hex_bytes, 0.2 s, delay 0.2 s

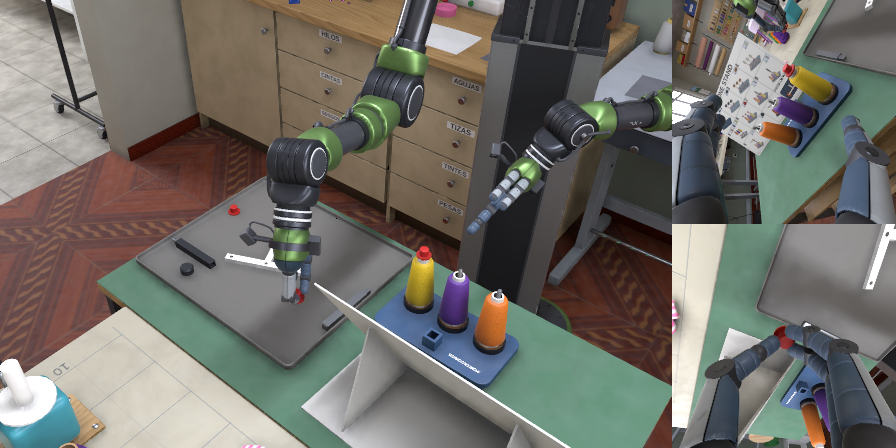R -69 810 811, 1 100 8, 17 -8 98, 6, tips 0 -13 144, 12 10 146, -12 10 146. L 282 789 992, -68 28 -67, -13 86 50, 126, tips 0 75 145, 12 -74 147, -12 -74 147. Base. Camera 1787, 0 63 77, 100 0 0

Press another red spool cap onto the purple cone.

53F84D7AC7F2829523FFF800800800800800800800800800800800800800800800000800800800800800800800800800800800800
